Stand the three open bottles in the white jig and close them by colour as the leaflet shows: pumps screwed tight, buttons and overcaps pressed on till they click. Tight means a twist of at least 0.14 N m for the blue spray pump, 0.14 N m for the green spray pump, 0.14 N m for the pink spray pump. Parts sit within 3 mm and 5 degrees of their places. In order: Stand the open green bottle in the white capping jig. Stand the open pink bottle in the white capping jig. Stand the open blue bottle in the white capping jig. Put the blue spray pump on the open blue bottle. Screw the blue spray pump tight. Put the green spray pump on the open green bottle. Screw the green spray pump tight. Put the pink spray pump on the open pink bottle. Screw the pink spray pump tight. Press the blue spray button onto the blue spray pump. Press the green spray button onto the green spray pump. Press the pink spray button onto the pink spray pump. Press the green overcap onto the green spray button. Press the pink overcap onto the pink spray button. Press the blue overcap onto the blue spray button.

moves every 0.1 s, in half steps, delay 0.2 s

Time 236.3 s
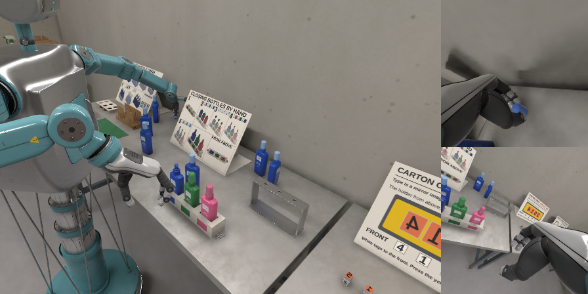C530 R463600363500600499597500525048t515515625i521578626m504578626e375562324 L437670642500600499509499400019t516472625i521438626m504438625e382585588

Lt500490497
Lm500502499
L500490500500502500500t501491498i499506499m500504499
L500472500500504500500i499507498
L500442500500506500500m500504498
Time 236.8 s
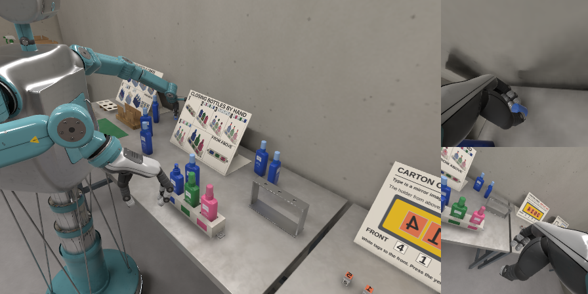C530 R463600363500600499597500525048t515515625i521578626m504578626e375562324 L437670642500600499509499400017t515470624i522438625m504438625e382585588

L500412500500512500500t502490498
L500392498500516500500
L500388496498518500500
L503388486498520500500
L505390473500522500500
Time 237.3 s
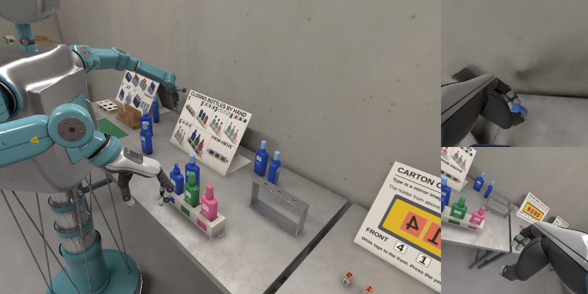C530 R463600363500600499597500525048t515515625i521578626m504578626e375562324 L437655642500600500502500400017t515471624i521439625m504439625e374574592

L508396457500524502500
L510408439498526502500
L512424420498526500500e466474501
L513442406498524500500
L516460396498522500500
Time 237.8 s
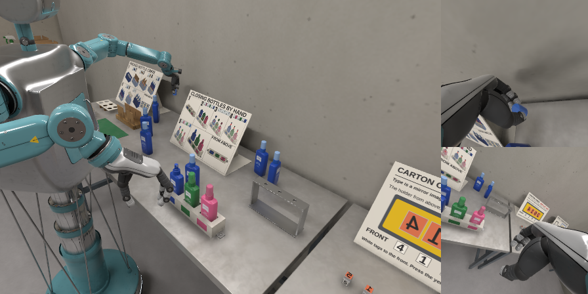C530 R463600363500600499597500525048t515515625i521578626m504578626e375562324 L438624633500600500480500402017t516471624i521439625m504439625e363559594

L517476390498520500500
L517488386498520500500
L517496386498520500500
L517500386498518500500
L519502386498518500500
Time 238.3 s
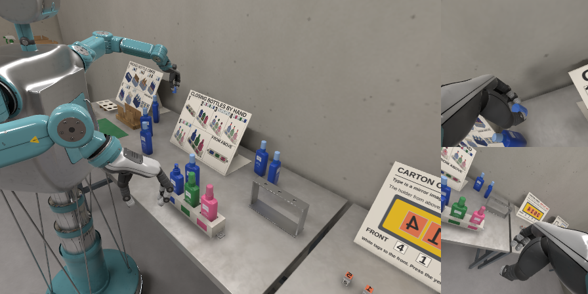C530 R463600363500600499597500525048t515515625i521578626m504578626e375562324 L442614605500600500460500408017t516471624i521439625m504439625e359557594

L519502386498518502500
L517500386500518500500
L517500386500518500500
L517500386498518500500
L517500386498518502500e582544474
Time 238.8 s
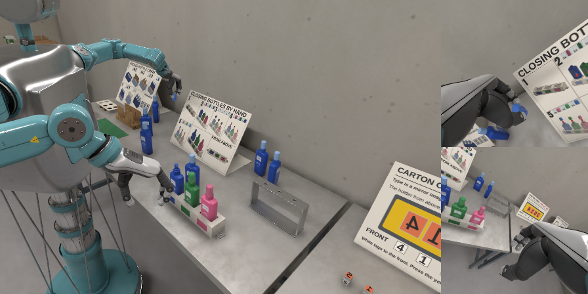C530 R463600363500600499597500525048t515515625i521578626m504578626e375562324 L447614575500600500446500416017t516471624i521439625m504439625e371565594

L517500386500518500500
L517500386500518500500
L515502386498518500500t500489497m501503499e589532447
L515502386498518502500e589508445
L517500386500518500500e589486441
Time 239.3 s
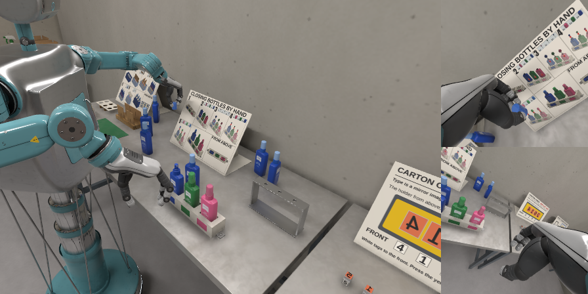C530 R463600363500600499597500525048t515515625i521578626m504578626e375562324 L451614545500600500432500426017t516471624i521439625m504439625e392577586

L517498386500518500500e586474435
L517498388498520500500e578466432
L515500388498520500500e573458424
L515500386498518500500e568450417
L515498386498518500500e560446414
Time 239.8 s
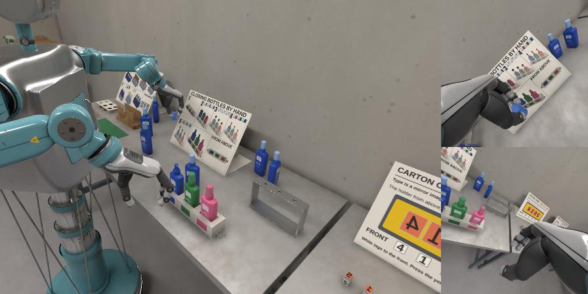C530 R463600363500600499597500525048t515515625i521578626m504578626e375562324 L456614515500600500421500439017t515471624i521439625m504439625e416574569

L517498386498518500500e551442406
L515500388500518500500e542440401
L515500388500518500500e532450402
L517502388498520500500e524480403
L517506388498520498500e519502406
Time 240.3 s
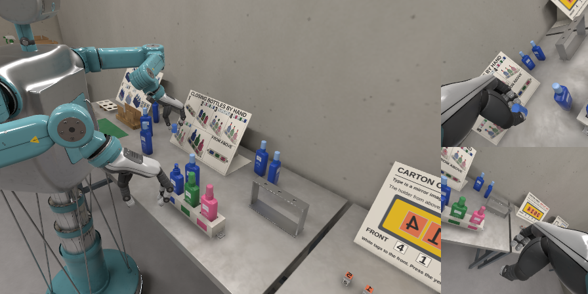C530 R463600363500600499597500525048t515515625i521578626m504578626e375562324 L460614484499600500412499453017t515471624i521439625m504439625e431559545

L515518390498520498500e513514408
L514530394498522498500t502489497e506516417
L510540421498520500500e502532440
L504546461e501542470
L501538490498504500500
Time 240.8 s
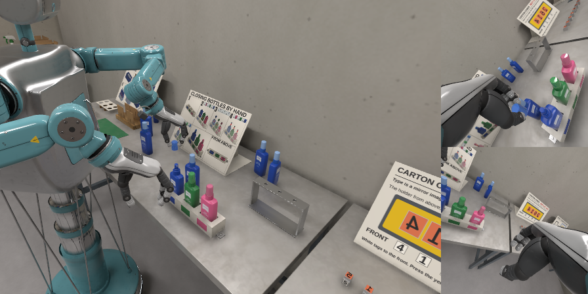C530 R463599363500600499597500525048t515515625i521578626m504578626e375562324 L464617455499600500405500469017t515471624i521439625m504439625e436558520

L502518500
hold
L500500502500500498500
hold
hold
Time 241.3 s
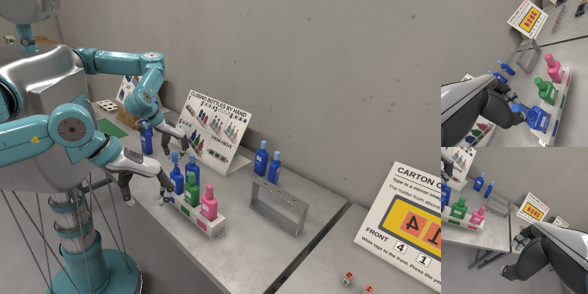C530 R463599363500600499597500525048t515515625i521578626m504578626e375562324 L465624450499600499403499474017t516471624i521439625m504439625e436564516

L502508500t502484495i499511496m500505498
L504516500t503478493i499514495m500507498
L504520500
L504520500i500515495m500507497
L502526500
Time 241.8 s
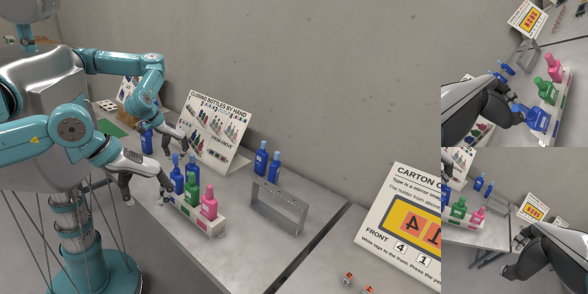C530 R463600363500600499597500525048t515515625i521578626m504578626e375562324 L466626450500600500403500474016t516470624i521439625m504439625e436565516

L500530500
L498530502
L500524500
L500518500
L500518500
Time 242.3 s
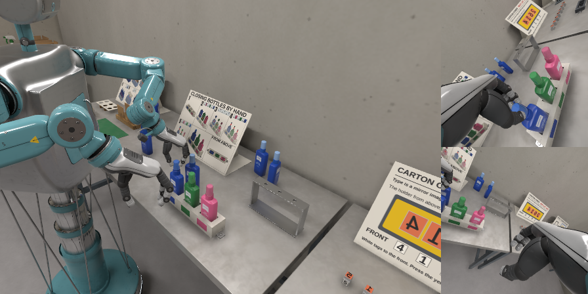C530 R463600363500600499597500525048t515515625i521578626m504578626e375562324 L466633450500600500403500474015t516470624i522439625m504440625e436569516

L500518502
hold
hold
hold
L498508502
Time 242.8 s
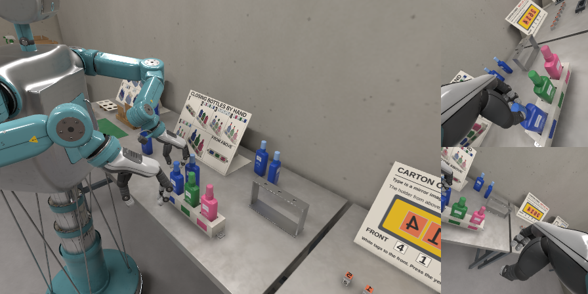C530 R462599363500600499597500525048t515515625i521578626m504578626e375562324 L466634450501600499403500474015t516470624i522440625m504440624e436570515

L498500502
L500494500
L500488500
hold
hold
hold
